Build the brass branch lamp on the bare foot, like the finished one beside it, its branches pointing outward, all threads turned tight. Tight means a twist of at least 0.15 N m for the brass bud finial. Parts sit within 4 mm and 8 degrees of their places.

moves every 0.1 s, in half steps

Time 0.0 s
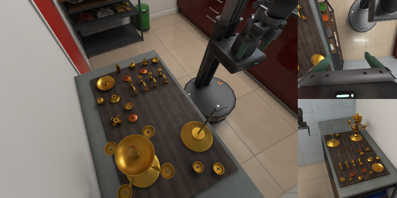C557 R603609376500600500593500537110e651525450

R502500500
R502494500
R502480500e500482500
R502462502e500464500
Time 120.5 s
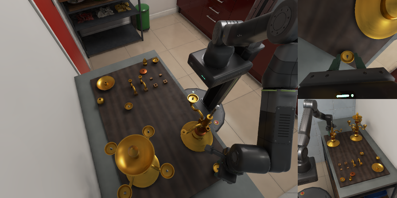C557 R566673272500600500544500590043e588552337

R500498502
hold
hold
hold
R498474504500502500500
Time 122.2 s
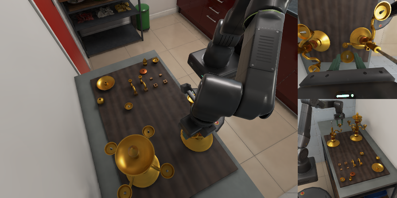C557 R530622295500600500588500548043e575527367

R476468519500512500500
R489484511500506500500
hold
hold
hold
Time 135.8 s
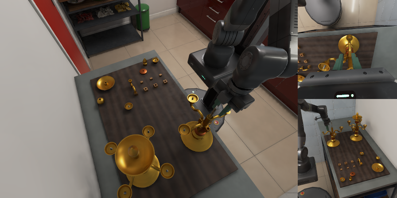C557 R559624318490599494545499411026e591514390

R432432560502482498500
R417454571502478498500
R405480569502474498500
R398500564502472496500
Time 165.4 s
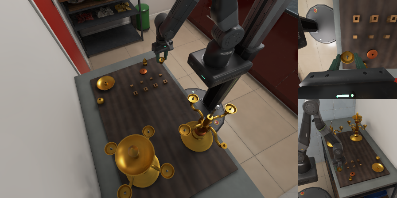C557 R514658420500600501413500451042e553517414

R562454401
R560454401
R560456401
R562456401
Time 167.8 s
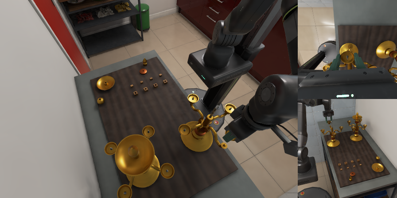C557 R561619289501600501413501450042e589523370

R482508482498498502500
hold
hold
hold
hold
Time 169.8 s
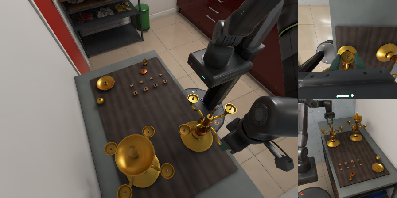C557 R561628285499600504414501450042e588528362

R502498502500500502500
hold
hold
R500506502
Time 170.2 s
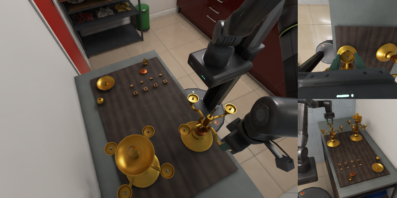C557 R561628285499600504414501449042e588528362

R500512502500500500516
R500508504
hold
hold
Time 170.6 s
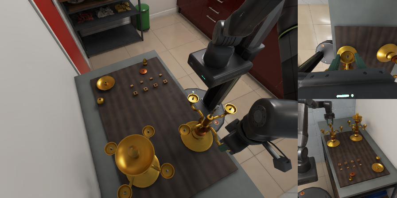C557 R561630286499600504414501449056e588528362

hold
hold
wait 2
R498476502
R490456503498498498500
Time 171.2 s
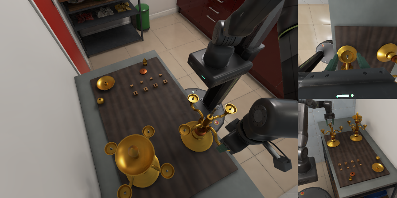C557 R561628285499600504414501449058e588528362

R465450510494492497500
R437456519491488495500
R418470532487482490500
R410486547487478490500
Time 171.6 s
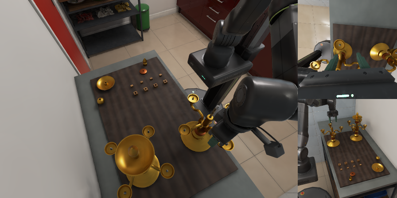C557 R548619289503600497419501442058e582524369

R415504568485476488500
R427518584485476488500
R438526595487476488500
R448530598487476488500
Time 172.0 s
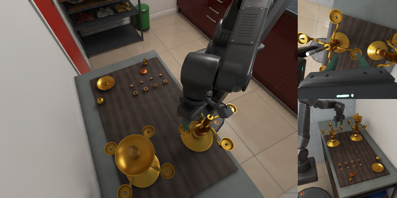C557 R532622306514598488431501428058e573521379

R452534599488476486500
R452536601490476487500
R452536601492476487500
R452534601492478487500
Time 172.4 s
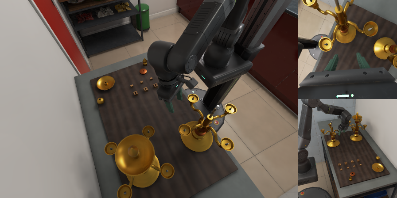C557 R521630328526595483445500416058e564520386

R451534603492478485500
R453534603492476485500
R453536601494476485500
R453534601494476485500
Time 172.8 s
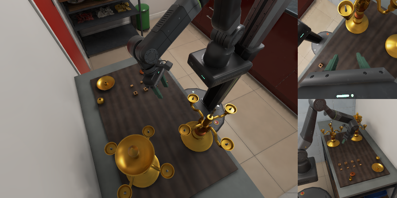C557 R510638350540590483460500408058e550524390

R451534603494478485500
R453534605496478483500
R453534603496476483500
R453534601496476483500
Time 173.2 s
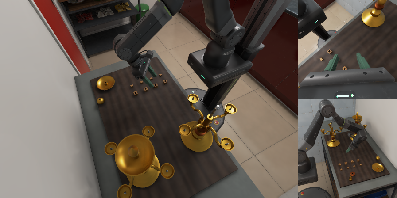C557 R499646373554583487477500403058e533533395

R453534603498476484500
R453534605500476484500
R453534605500478484500
R453534603500478484500
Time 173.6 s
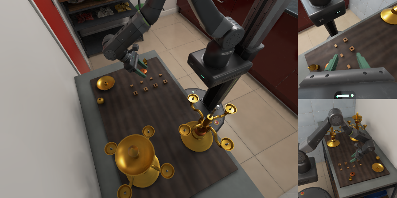C557 R488654396566575496494500400058e517546401

R456532595502478486500
R462528584502480486500
R472520561501486490500
R481512540501490494500
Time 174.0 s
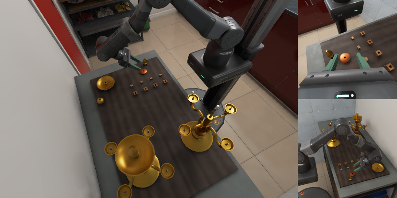C557 R479660415574567505508499400058e506559407

R492504519
R500500504502498500500
hold
hold
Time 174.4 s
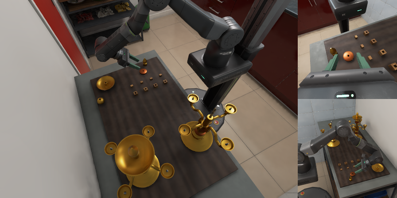C557 R478661417574567508510500401058e504561408

hold
hold
R504500498
R504500497
hold
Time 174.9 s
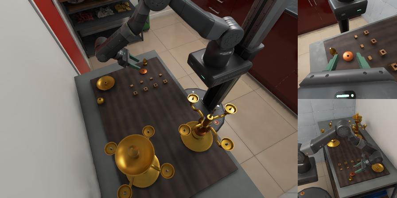C557 R478661417574567508510500401058e504560408

hold
hold
R514520500
R526542501
R528550501
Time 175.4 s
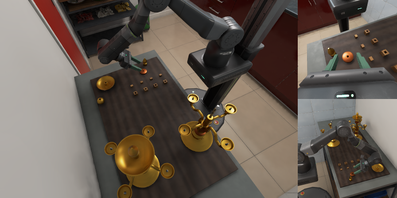C557 R481666417574567508510500401058e504562407

R526546501
R522538501
R518528500
R510516501
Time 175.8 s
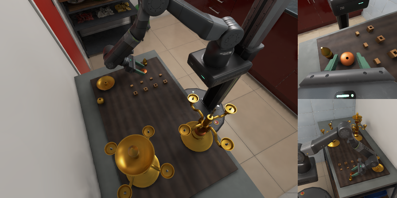C557 R485674417574566508510500401058e502565407

R504504500
hold
R502498500500500500460
R502498500500500500460
R502498500500500500460
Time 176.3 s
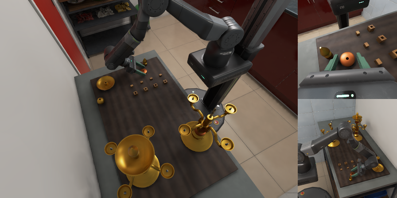C557 R485675417574566508510500401058e502565407

hold
R502498498500500502490
R502498498500500502490
R502498498500500500490
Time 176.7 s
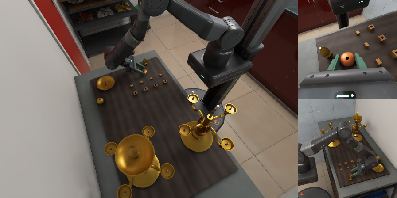C557 R485675417574567508510500401047e502565407

hold
hold
R502498500
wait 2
R505474495500502500500
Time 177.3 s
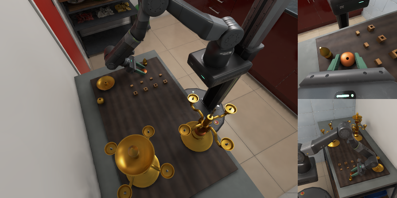C557 R486675417574567508510500401047e502565407

R510450485500504500500
R525436461500510500500
R540430436500516500500
R550430419500520500500
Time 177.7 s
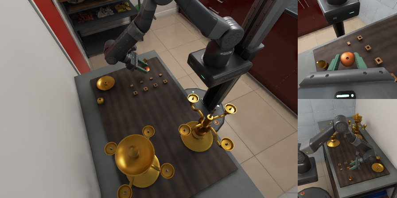C557 R492661407574567501501500400047e509554405

R555434412500522500500
R555434408500524498500
R556434406498526498500
R553436408498524500500
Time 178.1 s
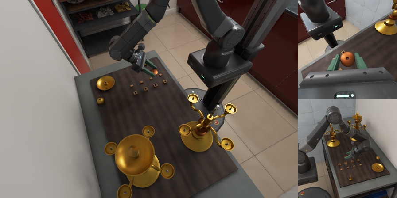C557 R504647387573567488483500401047e522541400

R553436410500524500500
R555436408500524500500
R555434408498524500500
R553434408498526500500
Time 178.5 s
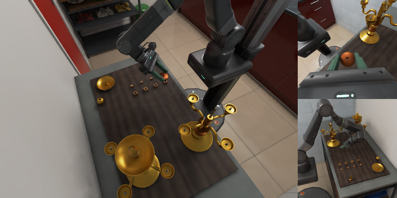C557 R515633366570567475466500406047e538529397

R553436410500526498500
R553436410500524498500
R553436410498524500500
R553434408498524500500
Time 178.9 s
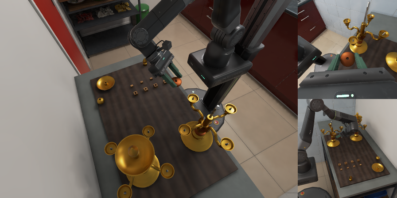C557 R527619346564567463449500414047e554520397

R553434410498524500500
R551436410500524500500
R551436411500524500500
R549438415498524500500
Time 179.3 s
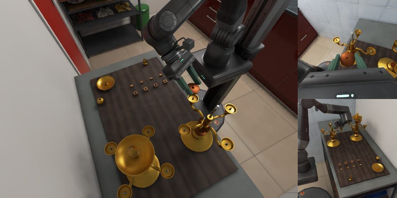C557 R538606327556567452435500424047e568515399

R543444425498522500500
R533456444498516500500
R521470462498510500500
R510484481
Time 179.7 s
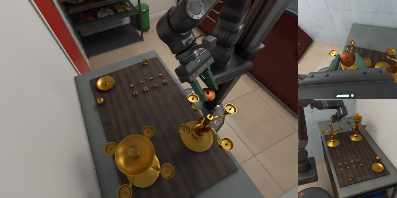C557 R544598315551567446428500431047e576513401

R502496496500502500500
hold
hold
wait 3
R500498504
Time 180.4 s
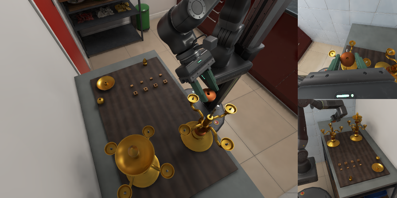C557 R544598315551567446427500431047e576512401

hold
hold
hold
R516498488
R529498473
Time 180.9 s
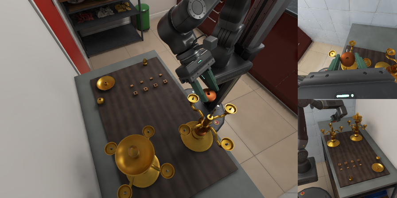C557 R545598314551567446427500431047e577512401

R534500468
R530502471
R520510482
R511516493
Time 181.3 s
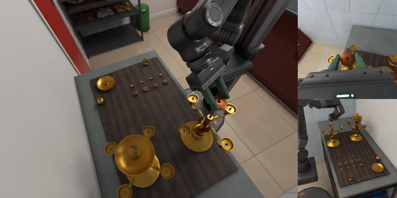C557 R552599308551567446427500431047e578513399

R504520500
R500520502
R500518502
R502514502
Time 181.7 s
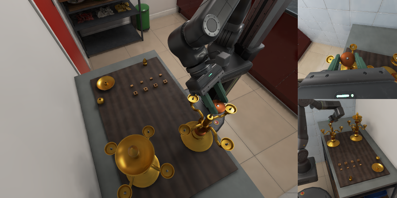C557 R552604307551567446427500431047e576513397

hold
R502504504
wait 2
R504502502
hold
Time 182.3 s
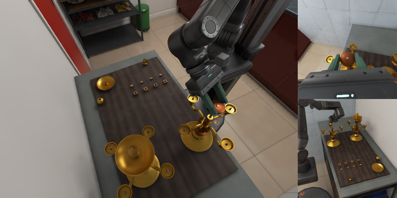C557 R552604307551567445427500432047e576513397

R504500502
hold
R500496504
R499496506
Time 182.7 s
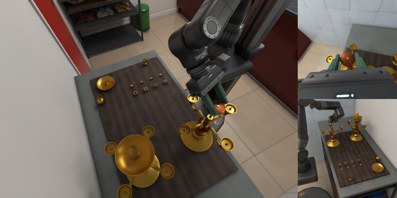C557 R552604307551567446427500431047e576514397

R498496504
hold
R500498502
R502500500
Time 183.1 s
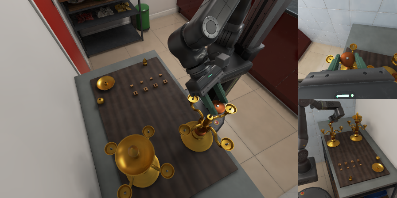C557 R552604307551567446427500431047e576514397

R502500502
R502500504
hold
hold
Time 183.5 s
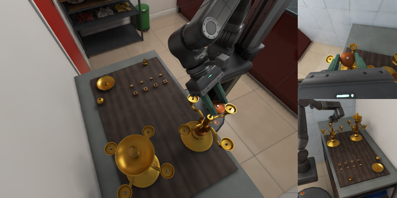C557 R552605307551567446427500431047e576514397

R500522502
R500546502
R500560502
R500558502
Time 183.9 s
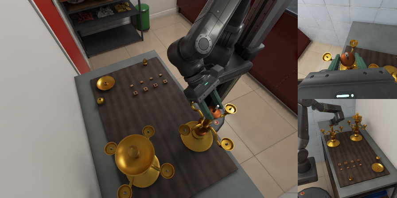C557 R552615307551567446427500431047e573515393

R502544502
R502530504500500500517
R502514504
hold
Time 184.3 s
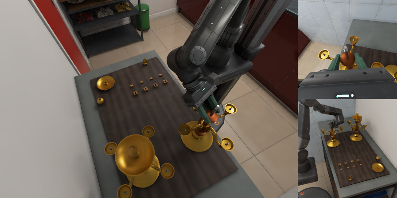C557 R552621307551567446427500431047e570517389

hold
hold
hold
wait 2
R481490522
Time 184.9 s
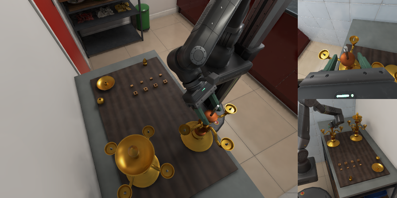C557 R552621307551567446427500431064e570517389

R460484544
R436482561500502500500
R417488569500506500496
R402506565500510500500
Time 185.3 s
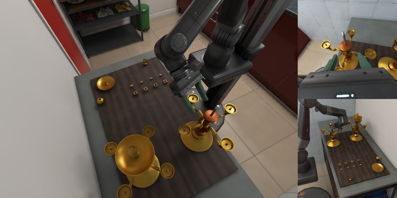C557 R539618319550567445426500433064e566517394

R395528554500514500500
R392538547500518500500
R392540545500518502500
R392542543500518502500
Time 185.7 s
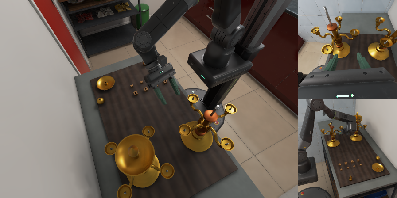C557 R515625330543566439418500442060e552522395

R392542543500518500500
R392542545500520500500
R392540545502520502500
R392540543502518502500
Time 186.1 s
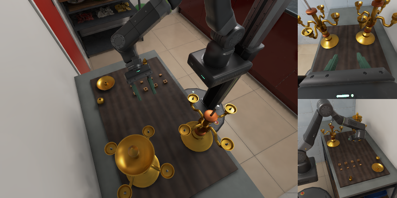C557 R490634340534567434411500455060e536530397

R392540543500518500500
R392542543500520500500
R392542543500520502500
R392540543500518502500
